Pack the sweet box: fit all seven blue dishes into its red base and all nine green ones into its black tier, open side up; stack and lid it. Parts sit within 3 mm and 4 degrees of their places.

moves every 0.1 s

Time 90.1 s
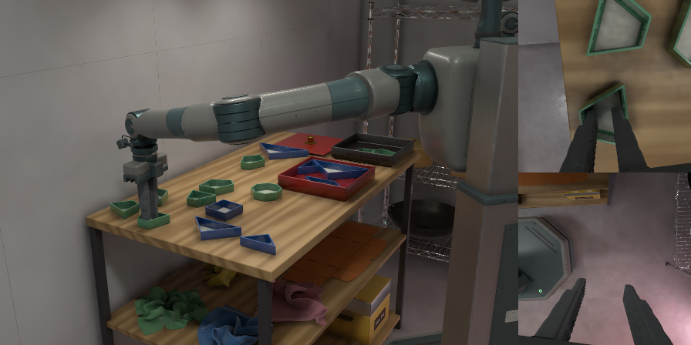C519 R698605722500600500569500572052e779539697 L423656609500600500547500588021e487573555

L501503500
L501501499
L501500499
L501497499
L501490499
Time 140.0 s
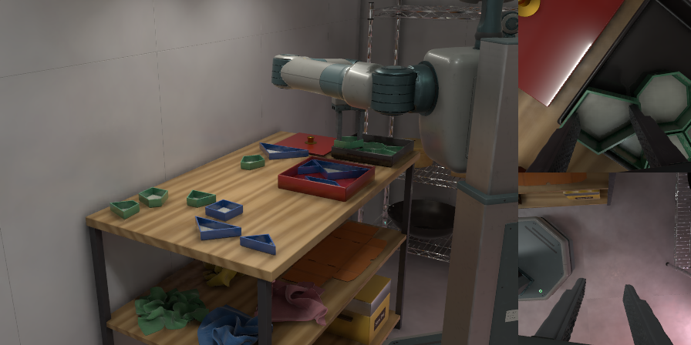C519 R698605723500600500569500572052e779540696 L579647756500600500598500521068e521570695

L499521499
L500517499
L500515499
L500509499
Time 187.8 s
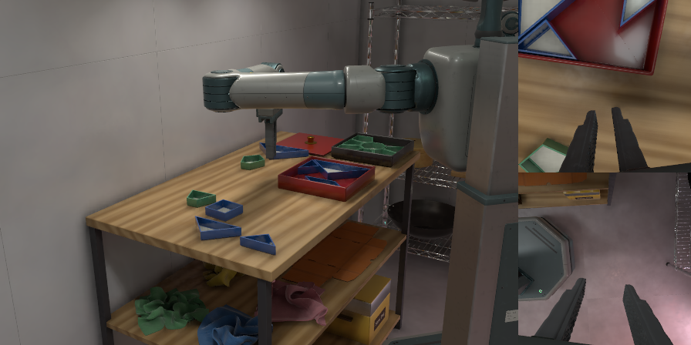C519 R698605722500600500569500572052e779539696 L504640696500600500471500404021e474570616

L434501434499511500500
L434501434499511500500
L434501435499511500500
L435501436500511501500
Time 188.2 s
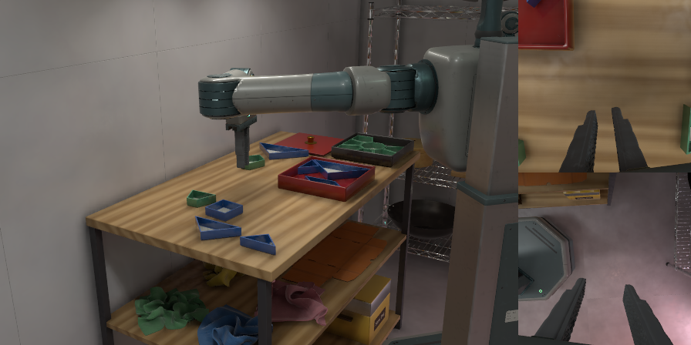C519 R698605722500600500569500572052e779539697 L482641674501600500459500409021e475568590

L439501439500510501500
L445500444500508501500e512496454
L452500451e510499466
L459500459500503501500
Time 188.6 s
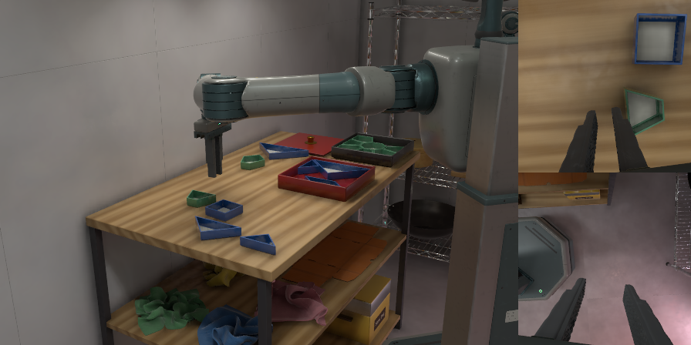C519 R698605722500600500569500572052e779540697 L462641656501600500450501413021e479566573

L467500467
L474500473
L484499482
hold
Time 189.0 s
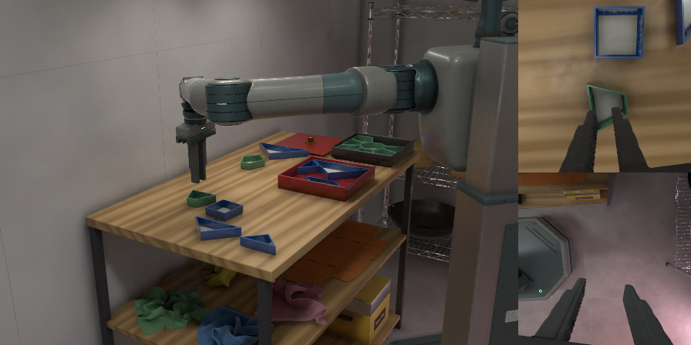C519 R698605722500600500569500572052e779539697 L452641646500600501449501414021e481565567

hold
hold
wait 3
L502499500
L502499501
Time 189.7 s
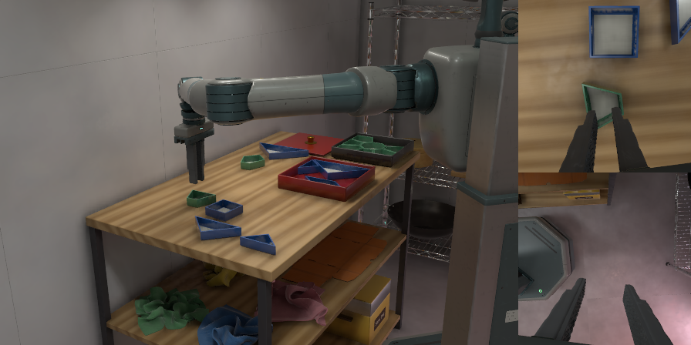C519 R698605722500600500569500572052e779539697 L451641646500600500449500414021e481565566

hold
hold
hold
hold
L501512498499501500500
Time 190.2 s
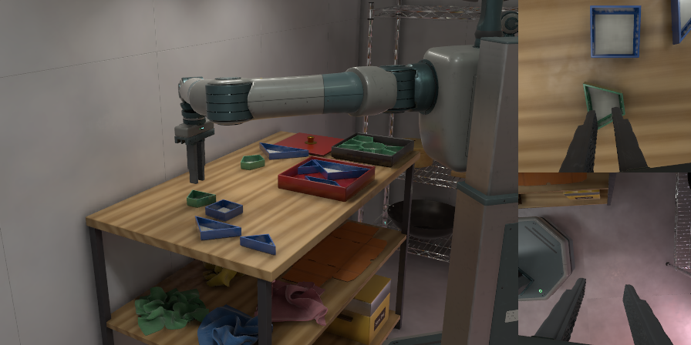C519 R698605722500600500569500572052e779539697 L452642646500600500449500414021e481565566

L501525497
L501534498
L501533498
L501527499
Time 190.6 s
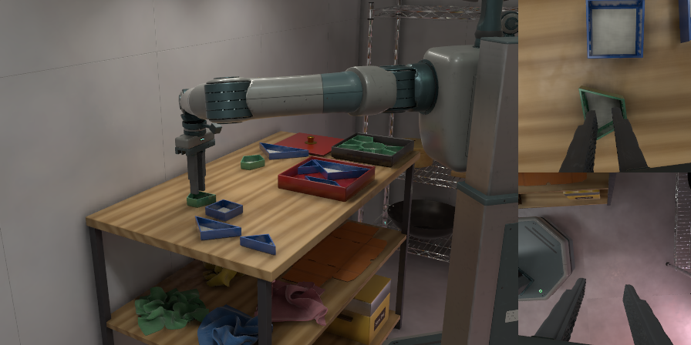C519 R698605722500600500569500572052e779539697 L452651646500600499448499414021e481565568

L501519499
L500512499
L500507499500500500522
hold
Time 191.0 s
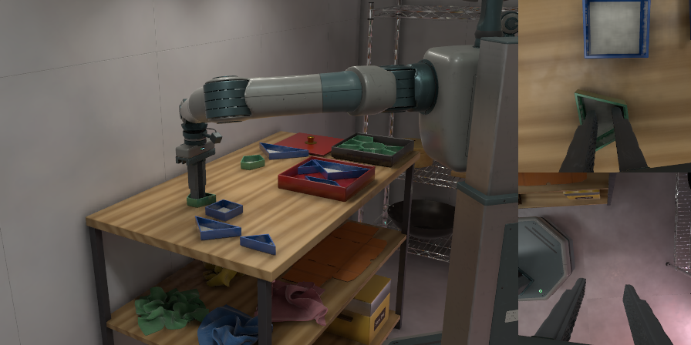C519 R698605722500600500569500572052e779539697 L452657645500600499448499414021e480565569

L501501500
L501499499
L501496500
L501486500e500504496
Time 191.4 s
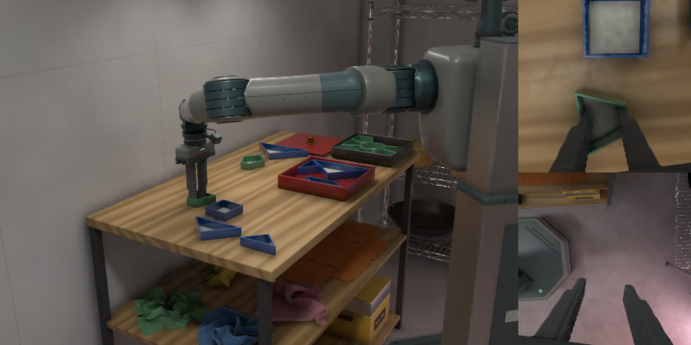C519 R698605722500600500569500572052e779539697 L452657646500600499448499414035e480565570

L502474500e503502494
L506460503
L512453508
L528456522
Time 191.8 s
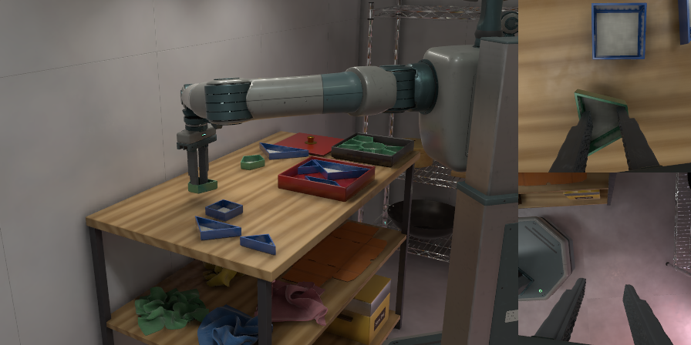C519 R698605722500600500569500572052e779539697 L454644647500600500448500414035e481566568

L544466536
L557479547
L563489551
L566495553
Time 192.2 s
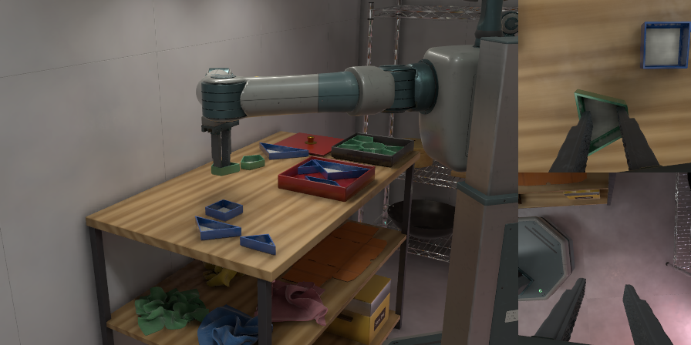C519 R698605723500600500569500572052e779539697 L472638662500600499448499414035e478566576

L567498553
L567498554
L566498554501501499500
L566498554e494506570
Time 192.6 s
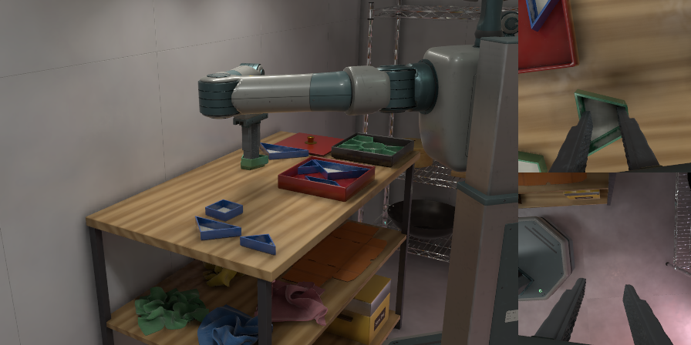C519 R698605722500600500569500572052e779539697 L491637678500600499448499414035e474568595

L567499553e498504575
L567499553e503502579
L567499554
L566498554
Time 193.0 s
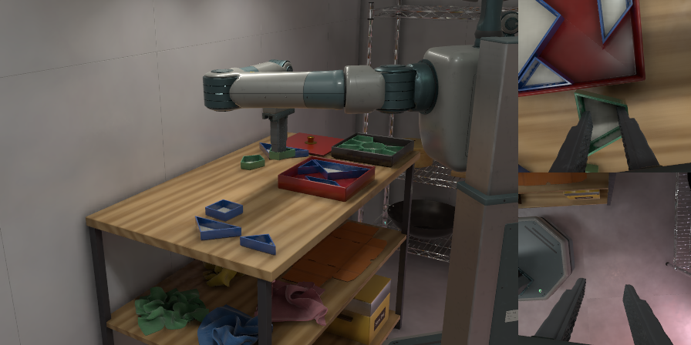C519 R698605722500600500569500572052e779539697 L516637698500600499448499415035e475569621

L566498554
L566499553501501500500
L567499553
L567499553e535502578
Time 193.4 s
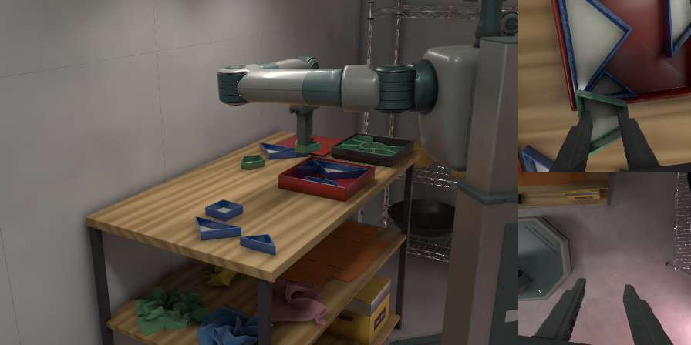C519 R698605723500600500569500572052e779539697 L538637716500600499447499415035e482571648

L566498554e541499577
L566498554
L566499554
L566498554
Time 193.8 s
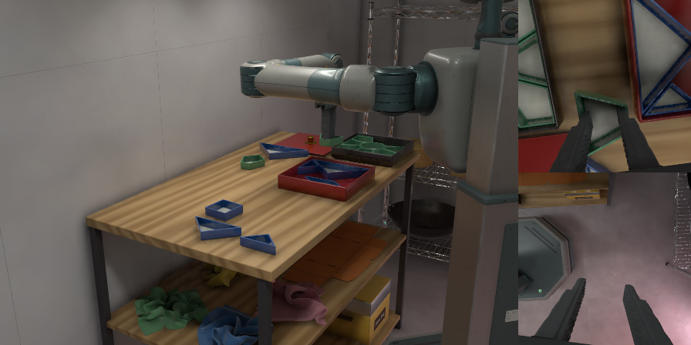C519 R698605723500600500569500572052e779540696 L560637734500600499447499415035e497571673

L566499554
L566499553501501499500
L565499553
L565499553
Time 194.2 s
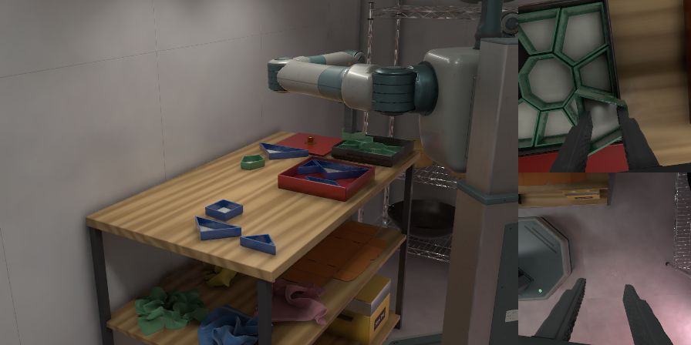C519 R698605723500600500569500572052e779540696 L582637752500600498447499415035e517572692

L564499553
L560501550
L555503546
L546507539
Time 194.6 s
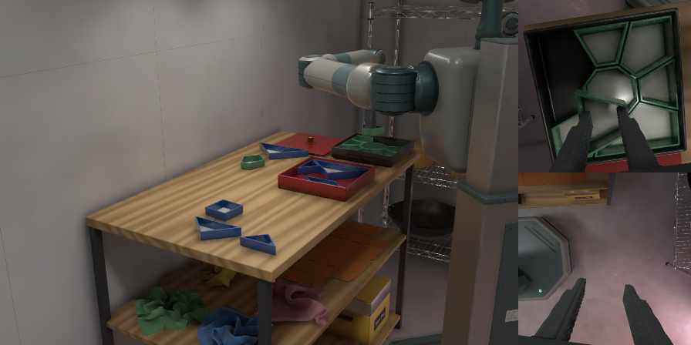C519 R698605723500600500569500572052e779540696 L602638768500600498446499416035e541572706

L539510533
L530512525
L522512519
L512509511
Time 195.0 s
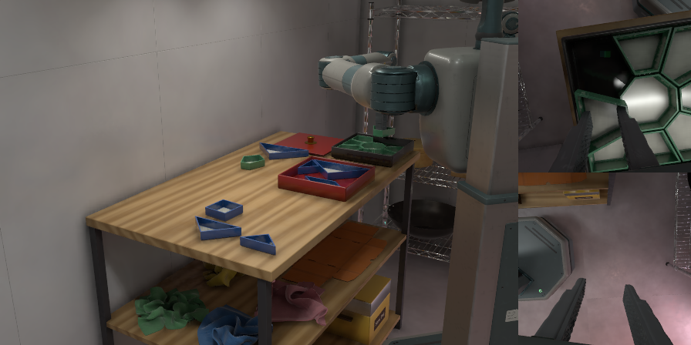C519 R698605723500600500569500572052e779540696 L612642776500600499446499416035e558574711

hold
L500501501
hold
hold
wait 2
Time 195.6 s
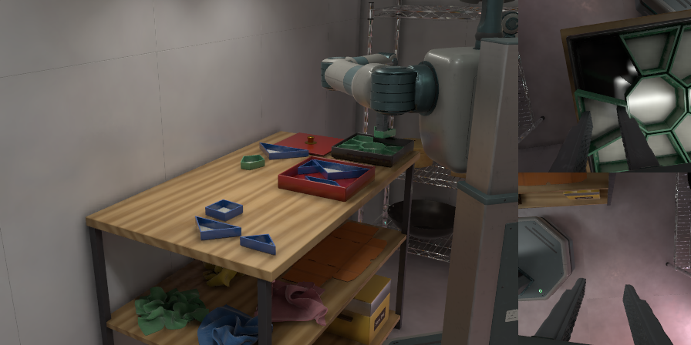C519 R698605723500600500569500572052e779540696 L614643778500600500446500416035e560574711

hold
L498499498
hold
hold
L499498498
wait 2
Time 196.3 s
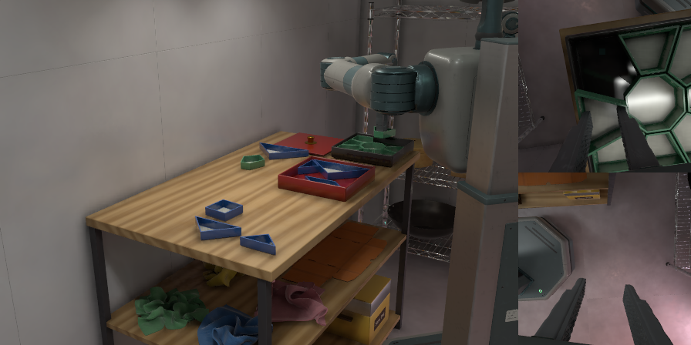C519 R698605723500600500569500572052e779540696 L613643777500600500446500416035e560574711

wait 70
L499500499
L499508498500501500500
L500517498
L500523498499501500500
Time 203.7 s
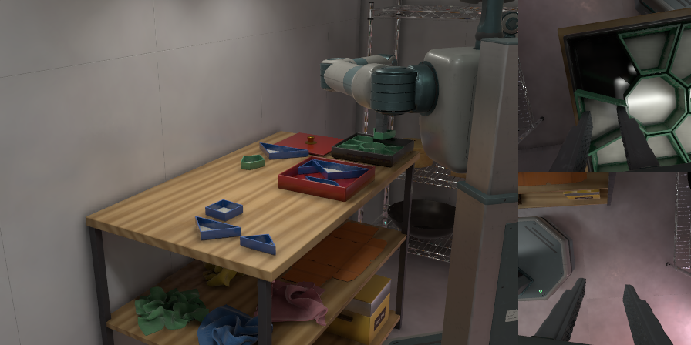C519 R698605723500600500569500572052e779540696 L613646777500600499446500416035e560576711

L500523499
L499519499
L499514499
L499509499
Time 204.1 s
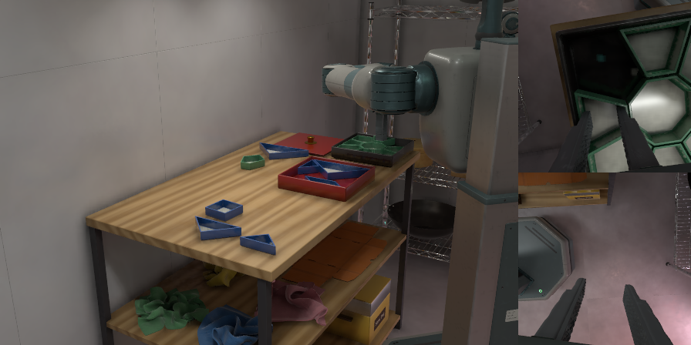C519 R698605723500600500569500572052e779540696 L613653777500600498445499416035e561580711

hold
L500502498
L500501498501500500490
L500500498500500500490
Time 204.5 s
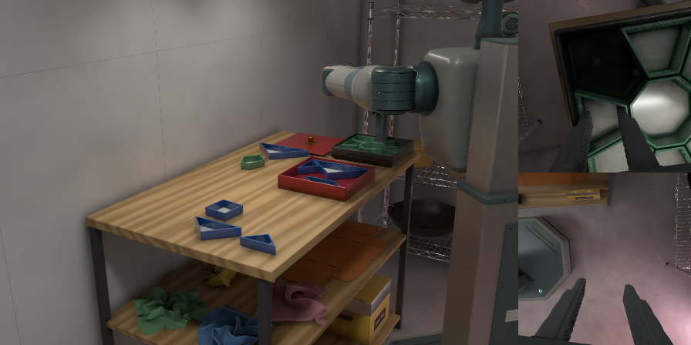C519 R698605723500600500569500572052e779540696 L613654777500600499445499416025e561581711

L499499499500500500494
L499496499500500500496
L499493499
L499483499
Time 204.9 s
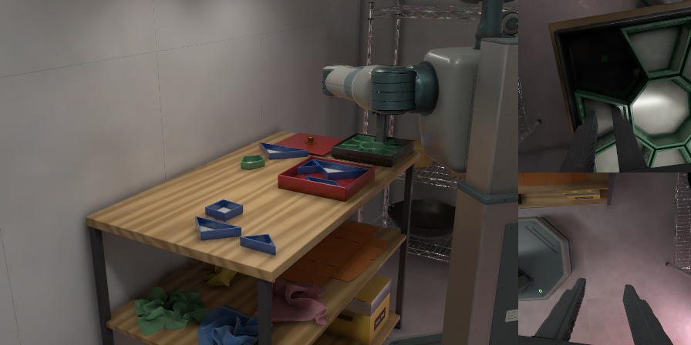C519 R698605723500600500569500572052e779540696 L613654777500600499445499416021e561580711

L498473498
L491462496
L480458491
L464466485
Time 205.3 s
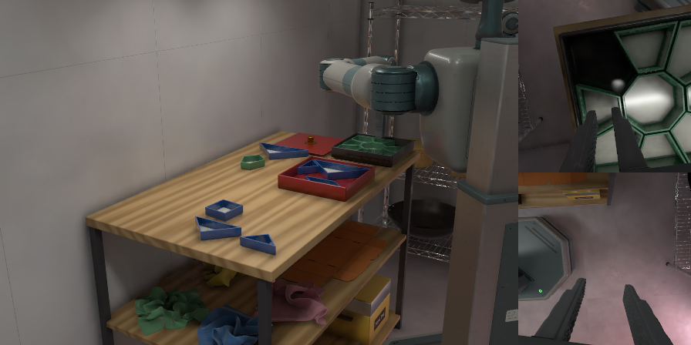C519 R698605723500600500569500572052e779540696 L611644777500600499446499416021e557574710

L449477479500499500532
L439489476
L435495475
L435499474499499500500
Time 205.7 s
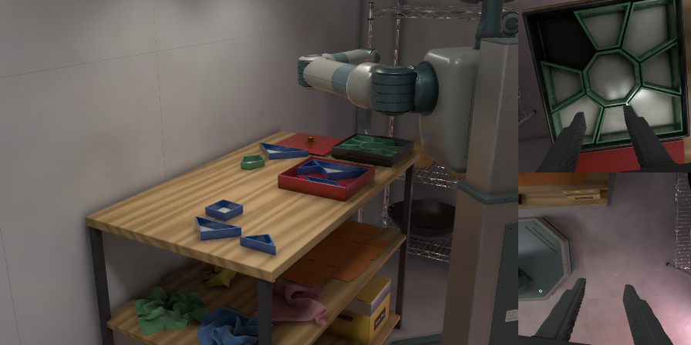C519 R698605723500600500569500572052e779540696 L593638770500600500446500416053e538572704

L435501474
L435501474499498500500
L434501474
L434501474500498500500
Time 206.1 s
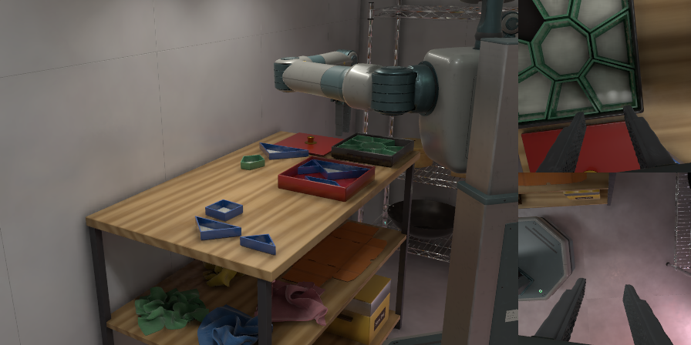C519 R698605723500600500569500572052e779540696 L571639762500600499448500415053e520572694

L434501474
L434502474
L434502474500499500500
L434502474
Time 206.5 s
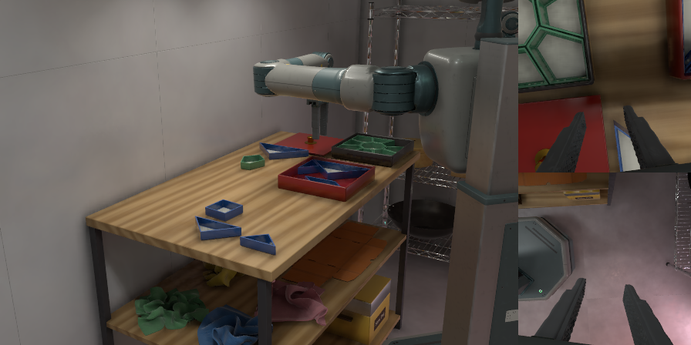C519 R698605722500600500569500572052e779540696 L549639754500600500449500414053e505573681

L435501474500498500500
L435501474
L435501474
L435502474500499500500
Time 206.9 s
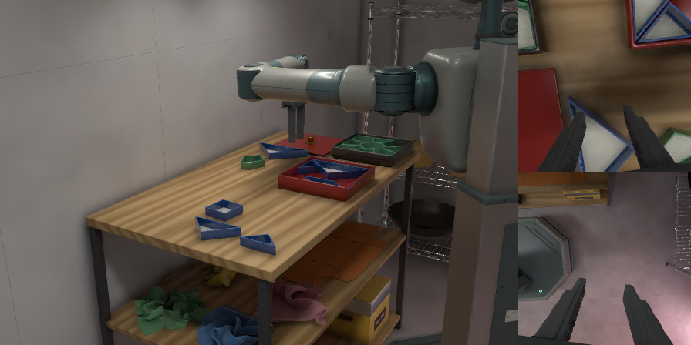C519 R698605722500600500569500572052e779540696 L528640746501600500450500413053e494573668

L435501475500498501500
L437501475
L440501476
L446501479e487496475
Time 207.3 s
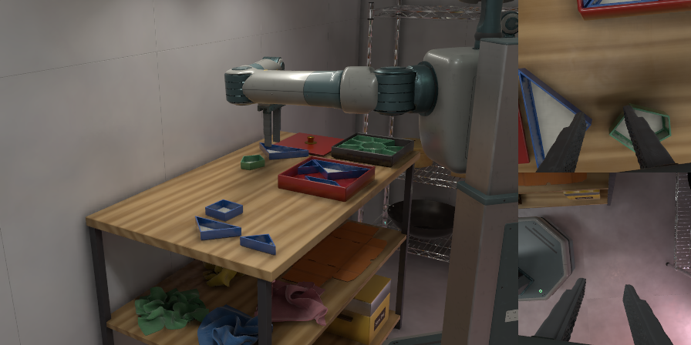C519 R698605722500600500569500572052e779540696 L506641739500600500451500413053e486573656

L453500482
L462500485
L472500488
L483500492
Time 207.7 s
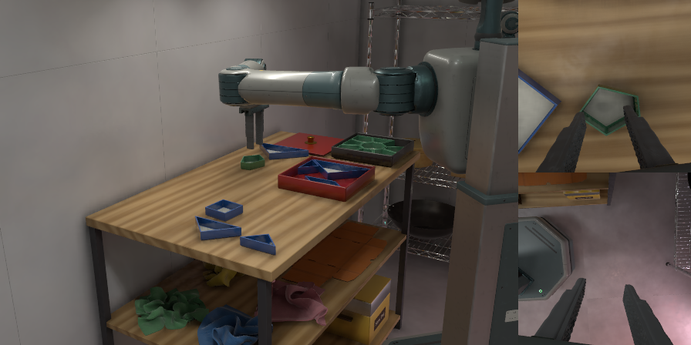C519 R698605722500600500569500572052e779540696 L492641734500600500451500413053e483572649

L492499496
hold
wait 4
L501499499
L502499500
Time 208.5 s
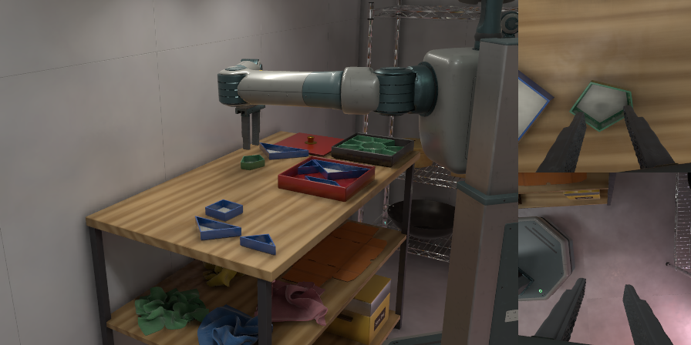C519 R698605722500600500569500572052e779540696 L490641733500600500451500413053e482572648

hold
hold
hold
hold
L500512498500499499500
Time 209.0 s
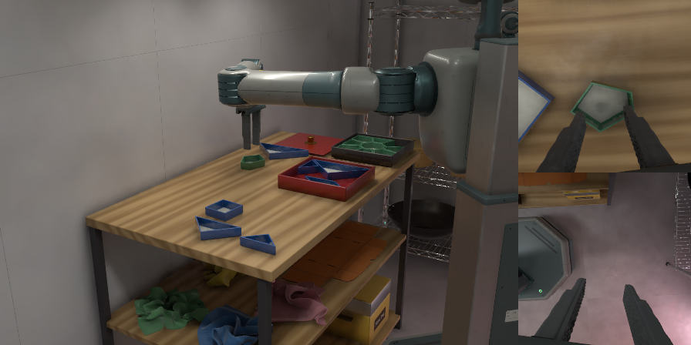C519 R698605722500600500569500572052e779540696 L491641733500600500451500413053e482572648

L500526497
L500535497
L500534498
L500527499
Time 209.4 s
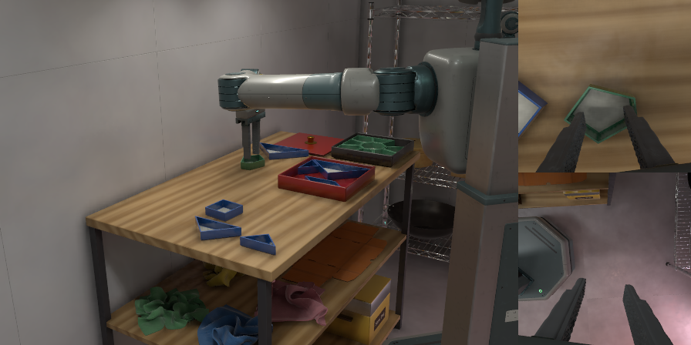C519 R698605722500600500569500572052e779540696 L490651733501600500452500412053e483576648

L501520499
L501512499
L501507499500500500522
L501504500
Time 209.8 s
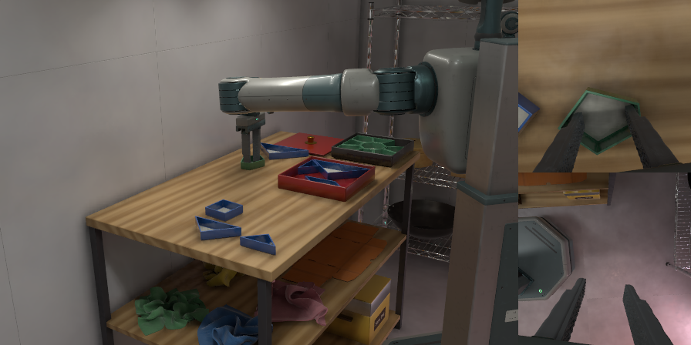C519 R698605722500600500569500572052e779540696 L491657733501600500452500412068e483579648

hold
L500501500
L500498499
L500488499
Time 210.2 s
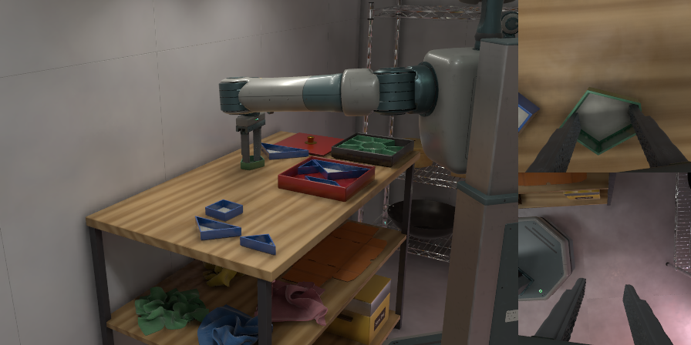C519 R698605722500600500569500572052e779540696 L490657733501600500452500412068e483579648

L501476500
L506460501
L514453502500501500500
L530456507500504500500
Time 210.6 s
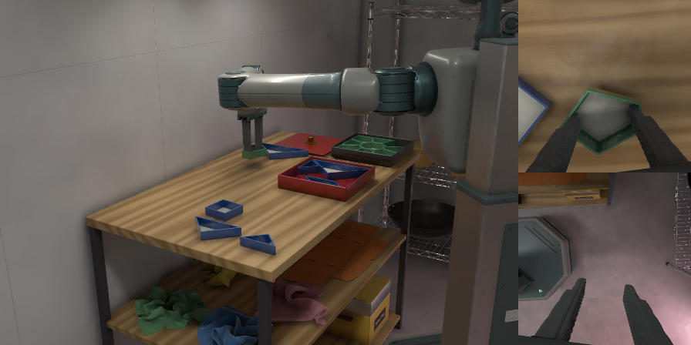C519 R698605722500600500569500572052e779540696 L493645733501600500452500412068e483575648

L546466511500507501500
L559478515500511500500e513492529
L565487516500512500500e515493531
L568493517500513500500
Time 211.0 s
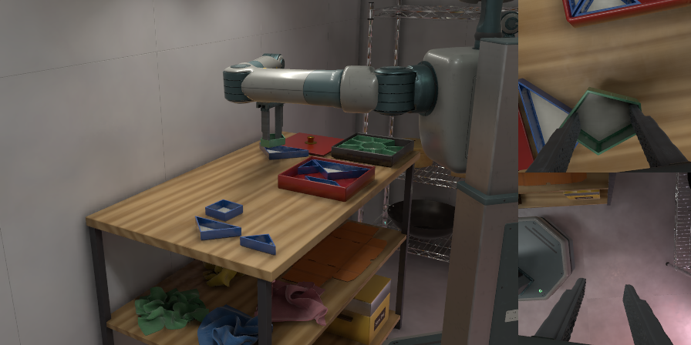C519 R698605723500600500569500572052e779540696 L512638738500600500442500419068e486572655

L568497516500514500500
L568498516500514500500
L568499516500514499500
L568499516500514499500
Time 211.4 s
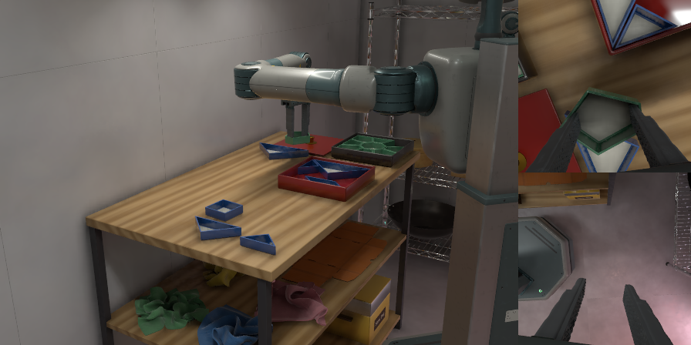C519 R698605723500600500569500572052e779540696 L534637744500600500430500429068e493572667

L568499517500514499500
L568499517500514500500
L568499517500514500500
L568499516500513500500
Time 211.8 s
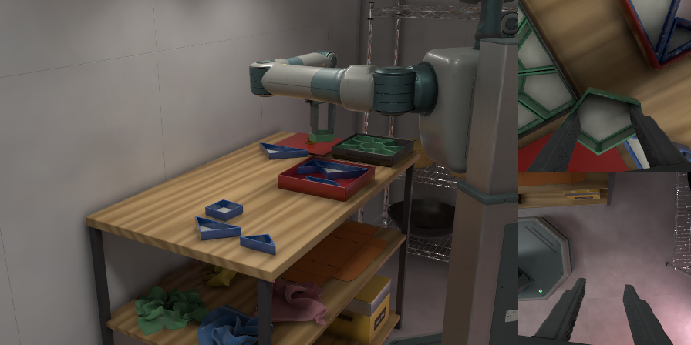C519 R698605723500600500569500572052e779540696 L557637749500600499419499441068e504572680

L568499516501513500500
L568498516501514499500e544497538
L568498517501514499500e547498536
L568498517500514499500
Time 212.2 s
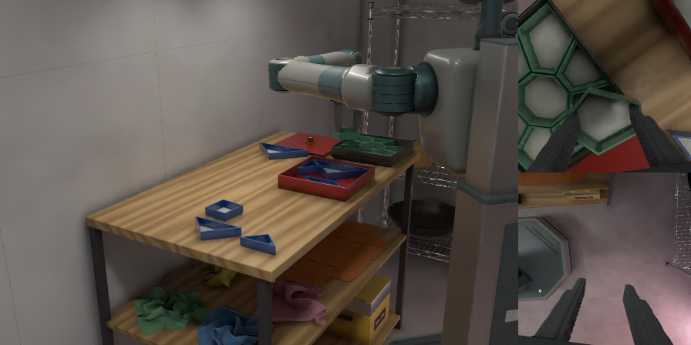C519 R698605723500600500569500572052e779540696 L580637755500600500411500455068e518572693

L568498516500514500500
L567500516501514500500
L567500516501513500500
L565502516501512499500
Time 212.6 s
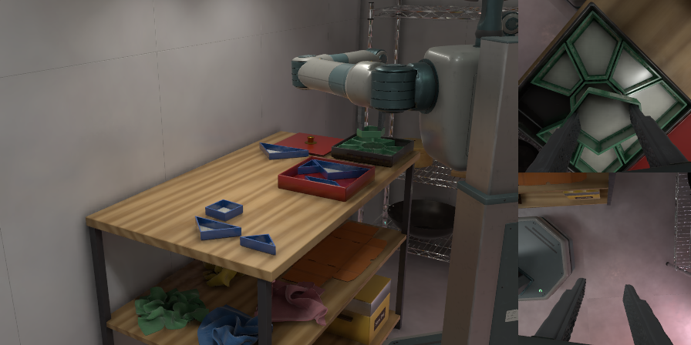C519 R698605723500600500569500572052e779539696 L602638761500600499405499469068e536572703

L562504515501511499500
L554507513501508500500
L546509511501505500500
L536511508501503500500
